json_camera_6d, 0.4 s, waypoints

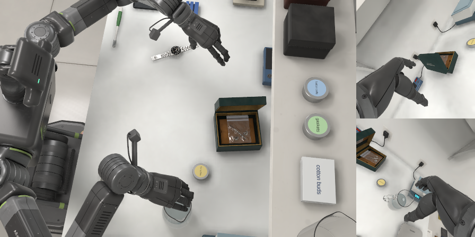R -30 194 1106, -2 39 92, 99 10 -3, 91, tips 15 -6 124, 21 100 125, 4 100 125, -12 100 122, -28 100 105. L 95 -203 1309, 27 38 88, -78 -45 44, 96, tips 15 12 123, 23 -106 124, 6 -106 125, -10 -40 66, -21 -39 60. Camera 2124, 1 -39 -92
{"right": {"position": [-0.030, 0.194, 1.106], "rotation": [0.105, -0.916, 0.387, 0.994, 0.103, -0.026], "gripper": 0.091, "thumb": [0.015, -0.006, 0.124], "index": [0.021, 0.100, 0.125], "middle": [0.004, 0.100, 0.125], "ring": [-0.012, 0.100, 0.122], "little": [-0.028, 0.100, 0.105]}, "left": {"position": [0.095, -0.203, 1.309], "rotation": [-0.564, 0.807, -0.175, -0.779, -0.449, 0.438], "gripper": 0.096, "thumb": [0.015, 0.012, 0.123], "index": [0.023, -0.106, 0.124], "middle": [0.006, -0.106, 0.125], "ring": [-0.010, -0.040, 0.066], "little": [-0.021, -0.039, 0.060]}}

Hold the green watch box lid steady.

{"right": {"position": [-0.030, 0.194, 1.106], "rotation": [0.105, -0.916, 0.387, 0.994, 0.102, -0.027], "gripper": 0.091, "thumb": [0.015, -0.006, 0.124], "index": [0.021, 0.100, 0.125], "middle": [0.004, 0.100, 0.125], "ring": [-0.013, 0.100, 0.122], "little": [-0.028, 0.100, 0.105]}, "left": {"position": [0.157, -0.132, 1.278], "rotation": [-0.791, 0.599, 0.125, -0.396, -0.656, 0.643], "gripper": 0.096, "thumb": [0.015, 0.012, 0.123], "index": [0.023, -0.106, 0.124], "middle": [0.006, -0.106, 0.125], "ring": [-0.010, -0.041, 0.066], "little": [-0.021, -0.039, 0.060]}}
